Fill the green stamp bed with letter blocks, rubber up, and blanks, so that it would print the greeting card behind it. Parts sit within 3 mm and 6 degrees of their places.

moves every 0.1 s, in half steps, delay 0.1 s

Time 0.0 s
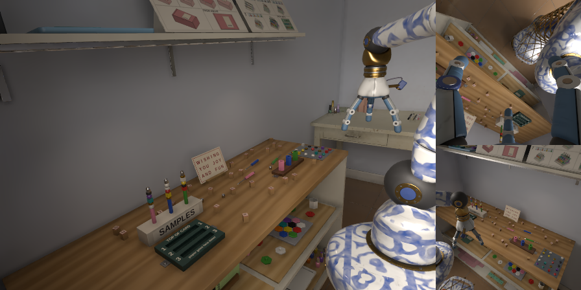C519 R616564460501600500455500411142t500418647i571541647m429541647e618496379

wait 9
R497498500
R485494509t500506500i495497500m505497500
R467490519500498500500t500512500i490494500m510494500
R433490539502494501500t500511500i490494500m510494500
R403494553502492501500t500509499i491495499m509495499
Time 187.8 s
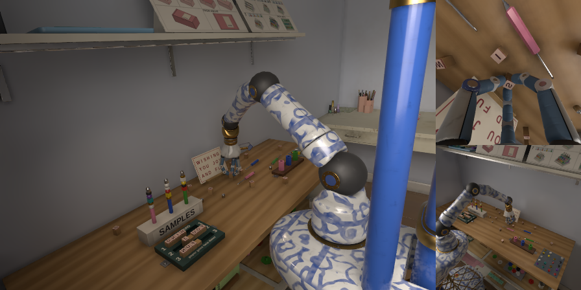C519 R504631535496599510468508406015t500486644i514506645m485506645e532528463

Rm510497496
Ri490497496
hold
Ri490498496
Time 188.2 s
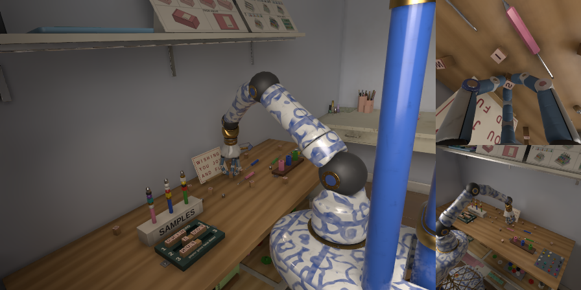C519 R504631535496599510468508406015t500486644i515506646m485506645e532528463

R500498500
R500492500e494498495
R500482497
R504470483497500500500
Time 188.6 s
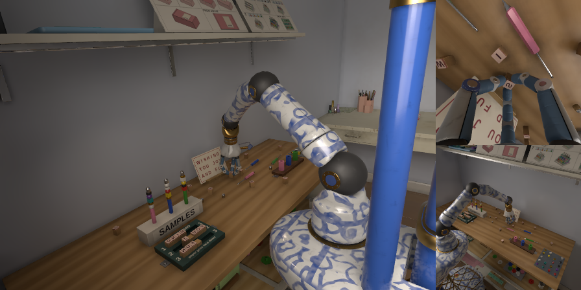C519 R504629535496599510468508406015t500486644i515506646m485506645e531527462

R509464463
R515472430494500501500
R521490407493500499500
R521510417491500498500
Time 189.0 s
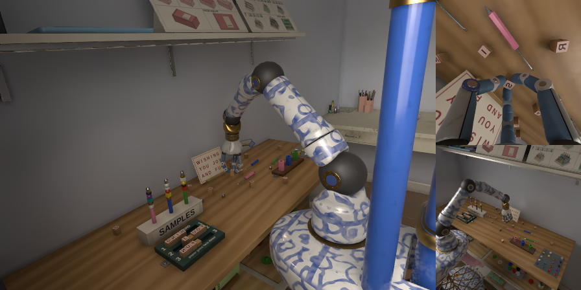C519 R507624522495600507467505406015t500486644i515506646m485506645e535517454

R514526442
R507528472496500499500
R503520490i489498495
R501510498
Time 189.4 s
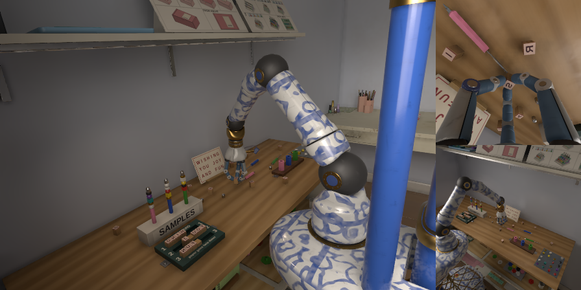C519 R509629514496600504467502405015t500486644i514506646m485506645e536516452

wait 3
R500500500
Rm511497495
hold
hold
R500500500
R500504500500498500500
R502508501499496502500
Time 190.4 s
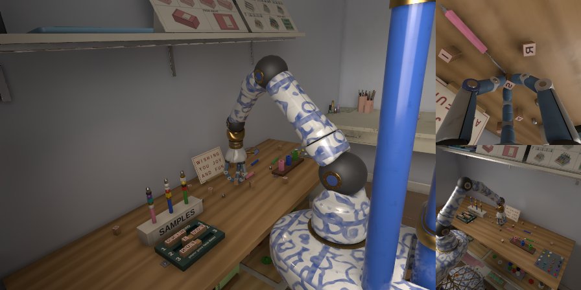C519 R509629514496600503468502405015t500486644i514506646m485506645e535516452

R502510501t500502499
R502508501500498500500
R500508500
R500498500
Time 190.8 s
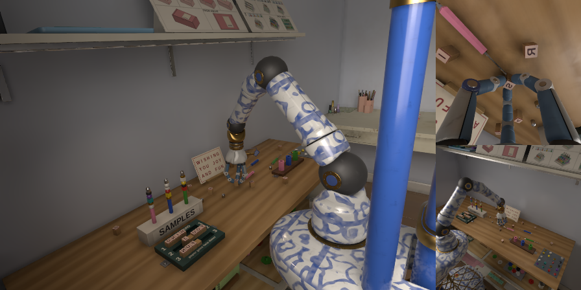C519 R509631514496600503470502405014t500487644i514506645m485506645e535517453

Rm511498495
hold
hold
hold
Rm512499495
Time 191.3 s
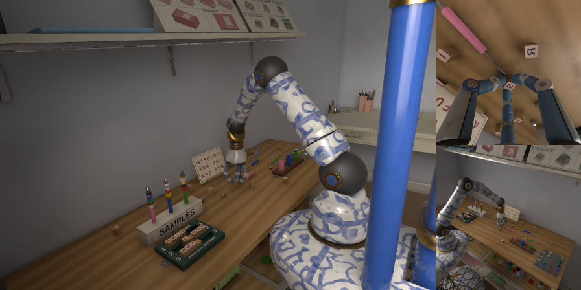C519 R509630514496600503470502405014t500487644i514506645m485506645e536517453

Rt500501500i495499498m506499498
Rt500499500i499500500m500499500
Ri501501500m499500500
Rt500498500i501501500m499501500
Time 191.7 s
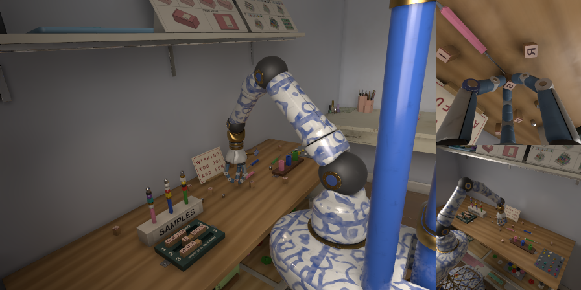C519 R509630514496600503470502405016t500486644i515507646m484506646e536517453

Rt500498500i502501500m499502500
Rt500497500i502502500m498502500
Rt500497500i502502500m497502500
Rt500497501i502502500m498502500
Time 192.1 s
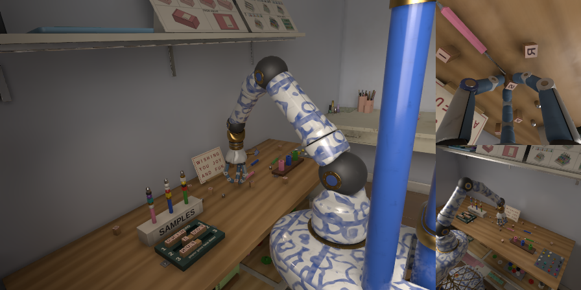C519 R509630514496600503470502405022t500483644i517508646m482508646e536517453

Rt500496501i502502500m498503500
Rt500496502i502502501m499503501
R500496500t500496502i502502501
R500488500t500497501
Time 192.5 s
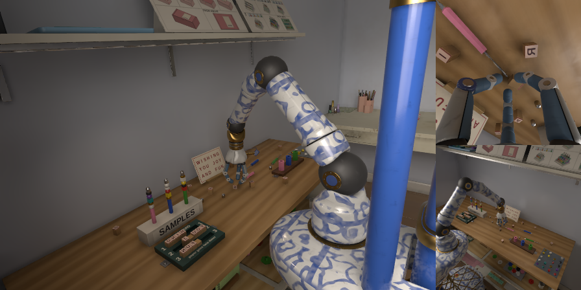C519 R509630514496600503470502405029t500478646i520510646m480511646e536517453

R500478500500508500500
R500470500498520499500
R500472500498542499500i500501500
R500482500497568500500
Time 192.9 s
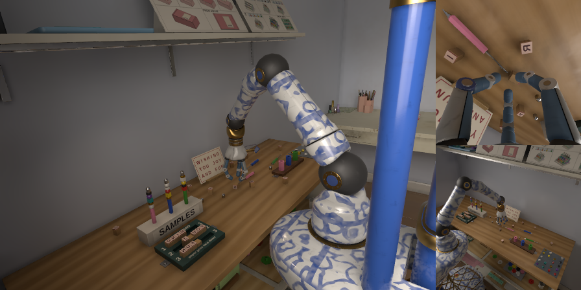C519 R509625514497600503455501410031t500477646i520511647m480511647e535515451

R500492500499586502500
R500496500500594500500
R498498499498596499500e465510482
R497498500497596500500
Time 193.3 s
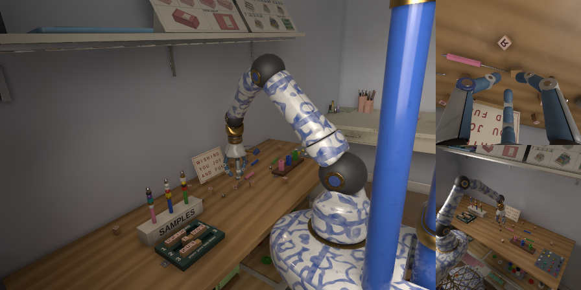C519 R509624514499600504410501456031t500477646i520512647m480511647e530515447

R499496502497596500500
R502496501497596500500
R500498500500596500500e469514485
R498498499500596500500
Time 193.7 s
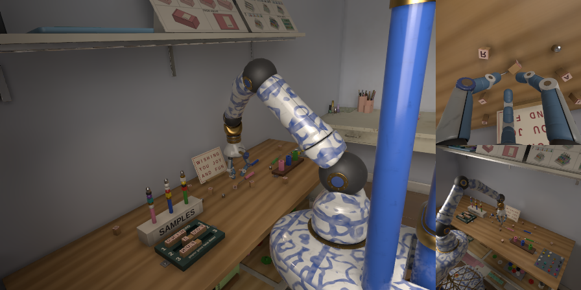C519 R509623514501600503403501524031t500477646i520512647m480511647e524518444

R500498500499594502500
R500496500499594502500
R500496500499596502500e470520489
R500496500499596502500
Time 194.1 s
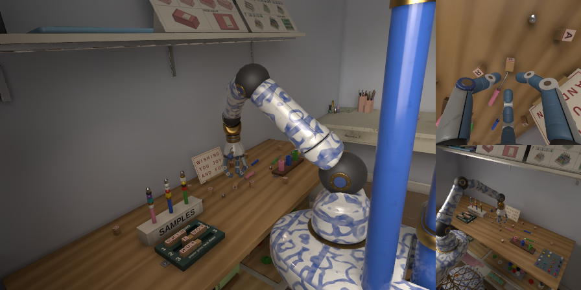C519 R509623514502600501440500580031t500477646i520512647m480511647e519521442

R500498500499596502500
R500498500499596502500
R500498500499596502500
R500498500500594503500e475520490
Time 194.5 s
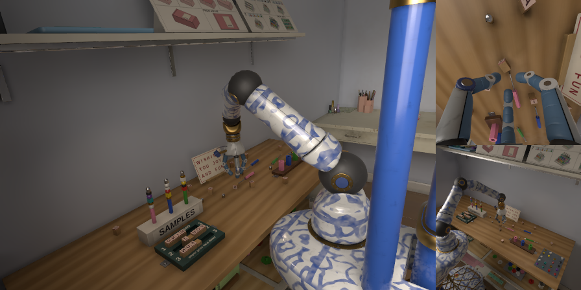C519 R509622514502600499505501600031t500477646i520512647m480511647e514525441

R500498500502596501500
R500496500500596500500
R500496500500596500500
R502498501502594501500
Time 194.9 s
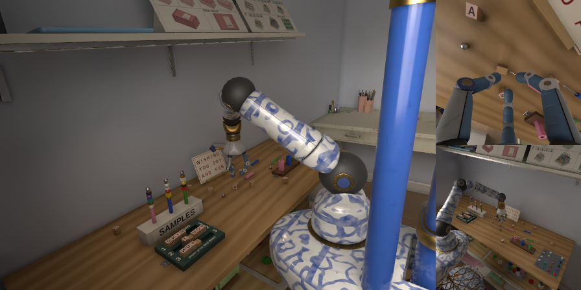C519 R509622514501600499568500573031t500477646i520512647m480511647e509529438

R500498500502594501500e478522490
R500498500500596500500
R500498500500596500500
R501498498502594501500e480522489
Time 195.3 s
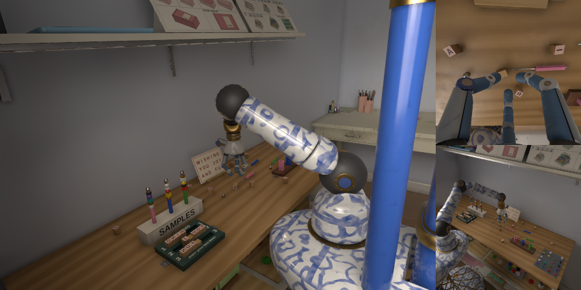C519 R509621514501600500599499514031t500477646i520512647m480511647e505533436

R501498498502580501500
R498498499500556500500
R500500500500532500500
R500500500
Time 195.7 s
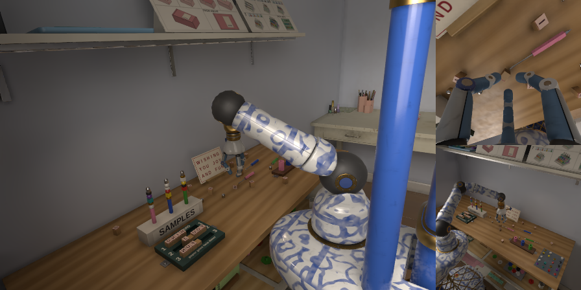C519 R509621514501600500596500471031t500477646i520512647m480511647e502536435

hold
hold
hold
hold
R500500497498488499500t500499500i501500500m499501500
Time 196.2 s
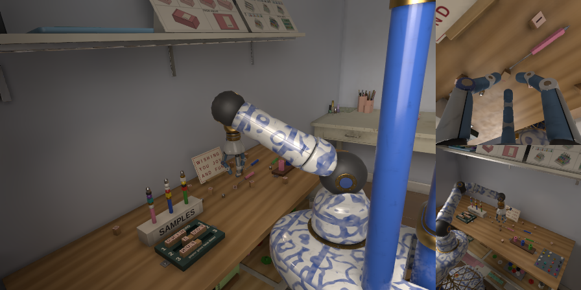C519 R509621514500600500595500470031t500477646i520512647m480511647e502536435

R498498496498472496500
R496498492499446494500
R496500486500424490500e501488483
R495502481502412488500e500486477
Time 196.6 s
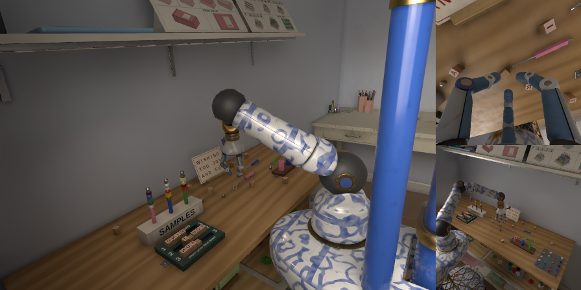C519 R508621512504600501600495505033t500476646i521512647m479512647e503534433

R494502482503408490500e504480473
R495504483505408491500
R495506483505408491500
R496510486508410491500
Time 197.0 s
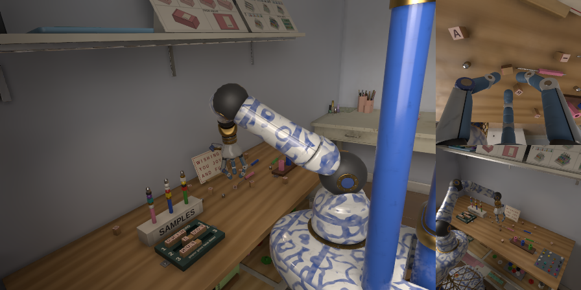C519 R507622509509599508575488565033t500476646i521512647m479512647e505529428

R496512489508414493500
R499510492507434495500
R501506496505458497500
R500502500501480498500
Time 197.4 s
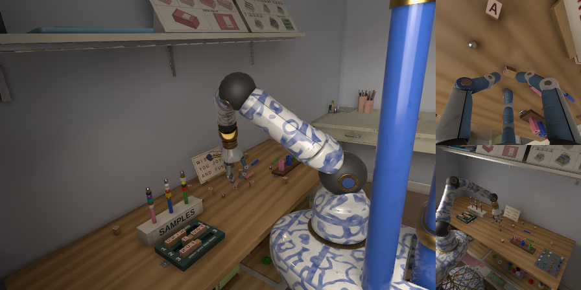C519 R507624507507598516536482592033t500476646i521512647m479512647e509523426

R500500500500492500500
Re495504496
hold
hold
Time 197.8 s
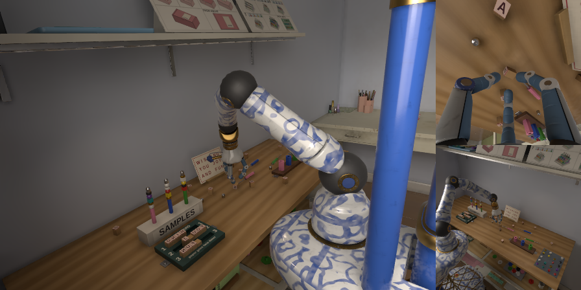C519 R507624507506598517532482593033t500476646i521512647m479512647e509523425

hold
R500508500500502500500
R499516502500504500500
R499526502500504500500
R500530503500504500500
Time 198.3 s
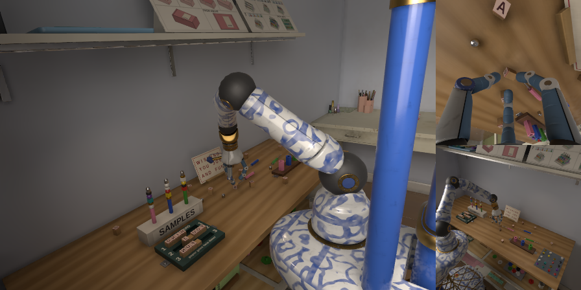C519 R506626508506598516534482592033t500476646i521512647m479512647e508525426

R500530503
R502526504
R500518503
R502512501
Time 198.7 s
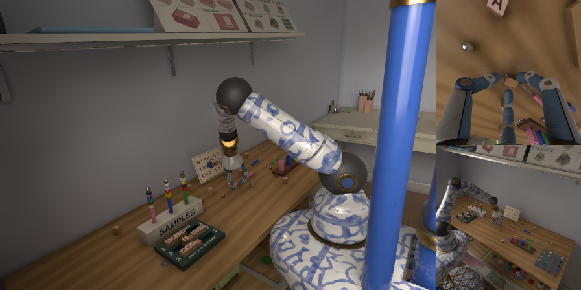C519 R507632508507598516535483592033t500476646i521512647m479512647e506528429

R502506501
hold
R500500500
Rt500505500i495497500m505497500
Rt500510500i490494500m510494500
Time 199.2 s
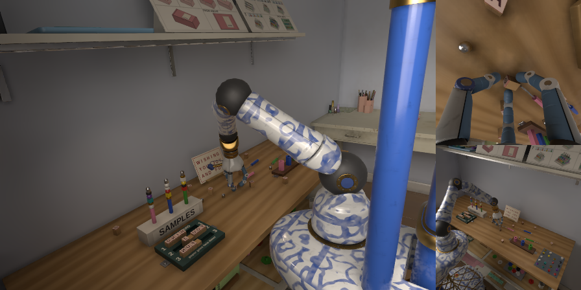C519 R507633508506598516535483592032t500476646i521512647m479512647e506528429

Rt500511500i489494500m511494500
R500500500t500501500i497499499m503498499
Rt500501498i495498496m505497496
Rt500503497i490496494m510496494
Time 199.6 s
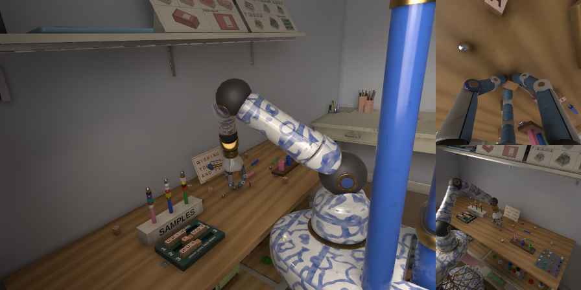C519 R507633508507598516535483592018t500484646i515508648m484508648e506528429

Rt500506497i489495494m511495494
hold
Rt500504498
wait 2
R500492500
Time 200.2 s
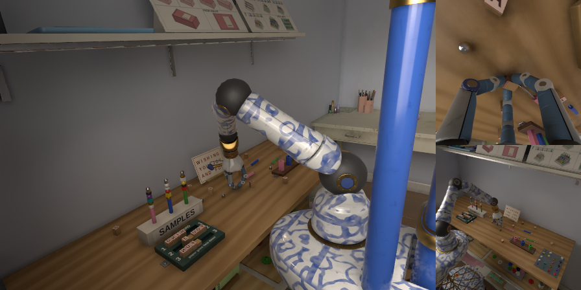C519 R507634508507598516535483592015t500486645i515506646m485506646e506528429

R500482497500502500500
R500466487500506500500
R501456473500510500500i490497495
R502462440499520502500
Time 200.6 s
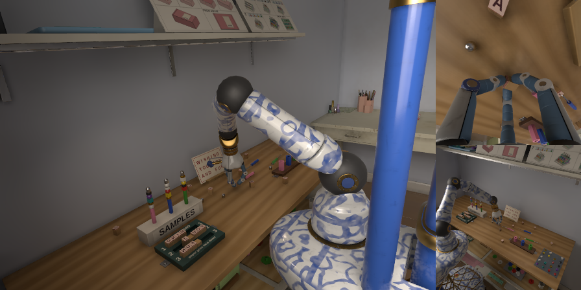C519 R507627506507598516539482590015t500486645i515506646m485506646e508525425

R501476413495528503500m510497495
R501488419485526506500
R502496443478520511500
R504500467472512516500e519486528
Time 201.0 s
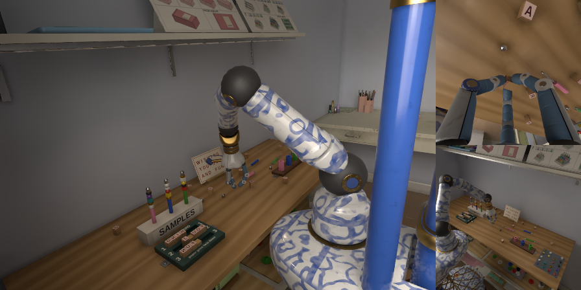C519 R507624490504600507554492583015t500486645i515507646m485506646e511519416

R504500480469508519500
R501500486468506521500
R503502490468506521500
R502500488470504522500
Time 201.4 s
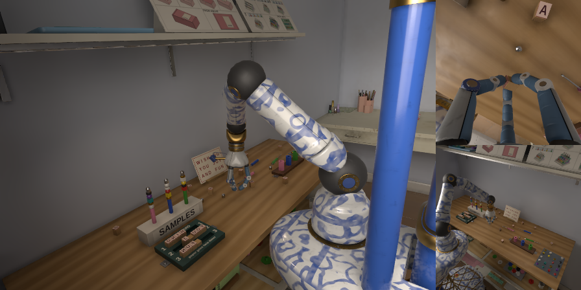C519 R507624486490598486558517579015t500486645i515507646m485506646e515517427

R504500488470504522500
R504500488468504523500
R503502490470506525500i489497495
R502504488471506523500
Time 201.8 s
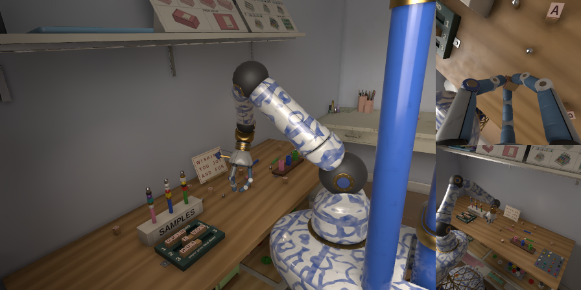C519 R507624483473590466556543571015t500486645i515507646m485506646e519519439

R503504487471504523500
R503502487471504523500
R504502488471506523500e510530554
R503504487470506525500e509534553
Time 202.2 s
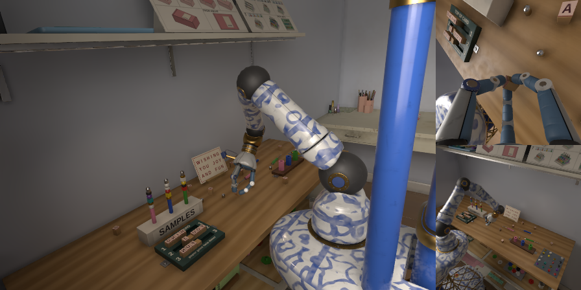C519 R507624480458576450549565558015t500486645i514507646m485506646e522523450

R503506487470504525500m511497495
R503506487473504524500
R503508487474504523500
R503516490478504521500t500503499i489497495
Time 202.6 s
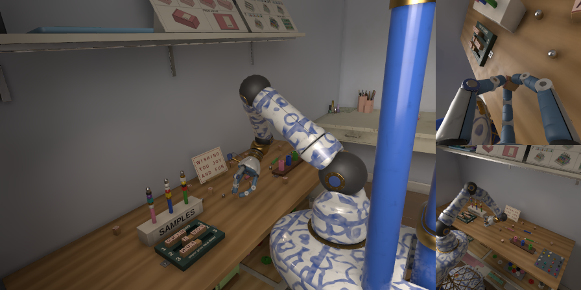C519 R507625476445556438538583542015t500486645i514507646m485507646e525531461

R502522494485504516500
R501522496491502508500
R501518498
R500510500
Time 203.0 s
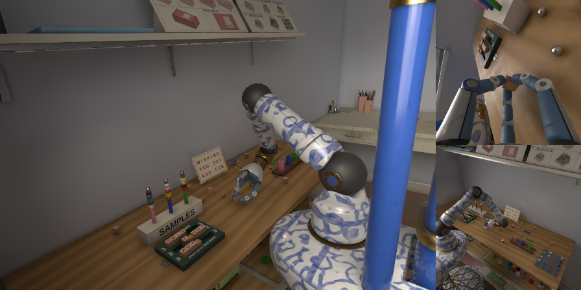C519 R507629475440547435532588534015t500485645i514507646m485506646e526537466

R500504500
Ri489498495m511498495
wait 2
R500502500
R500506500m511497495
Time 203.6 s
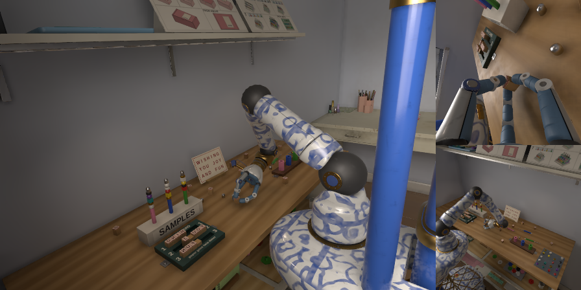C519 R507630475440547435532588534015t500486645i514507646m485507646e526537467

R500506500
R500506500
R500506500
R500506500
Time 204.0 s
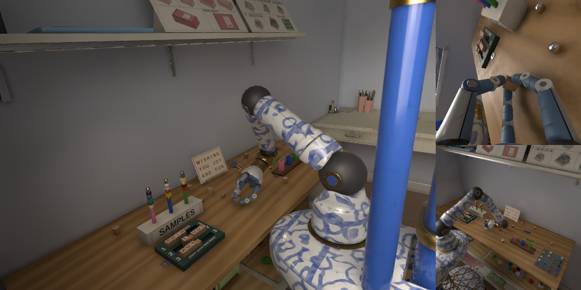C519 R507631475440547435532588534015t500486645i514507646m485507646e526538467

R500506500
R500506500
hold
R500502500
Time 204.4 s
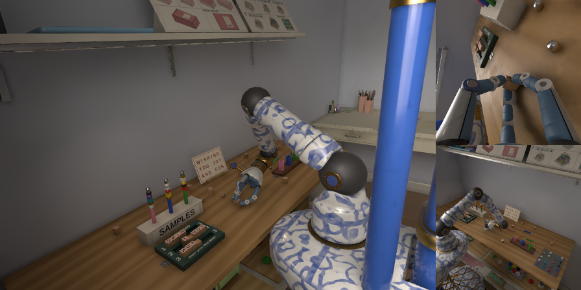C519 R507632475440547435532588534015t500486645i514507646m485507646e526539468

R500500500
hold
hold
Rm511498495
hold
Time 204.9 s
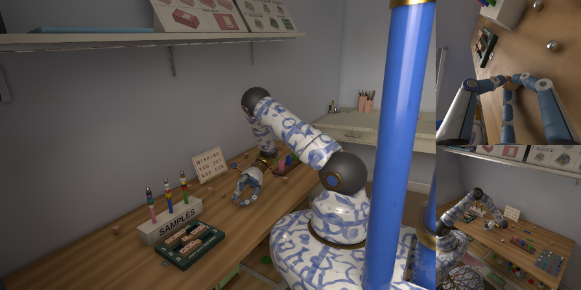C519 R507632475440547435532588534015t500486645i514507645m485507646e526539468

hold
Rt500502499i493499497m507499497
Rt500501500i499500500m501500500
Rt500499500i501500500m499500500
Rt500498500i501501500m499501500
Rt500497500i501501500m499501500
Rt500497500i502502500m498502500
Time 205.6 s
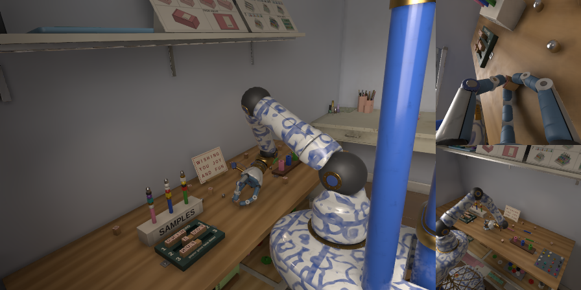C519 R507632475440547435532588534019t500484645i516507646m483507646e526539468

Rt500492501i507505500m493505500
Rt500489501i509506500m491506500
Rt500490501m492506500
Ri505504501
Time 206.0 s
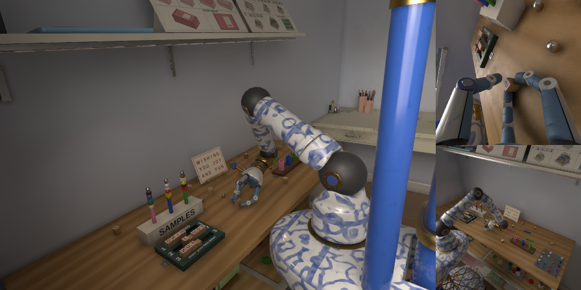C519 R507632475440547435532588534035t500475646i523512646m477512646e526539468

Ri503503501m498503501
Rt500499500m498503501
Rt500499500i502503501
Ri502503501m498503501
R503500503i502504501
R506496505m498504501
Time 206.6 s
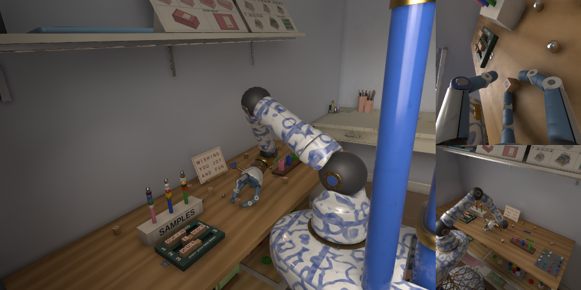C519 R507632475440547435532588534043t500470646i526514647m474514647e526539468

R511492512i502504500
R516488518i502503500
R521484522i501500500m500500499
R522482523i499498500m501498500
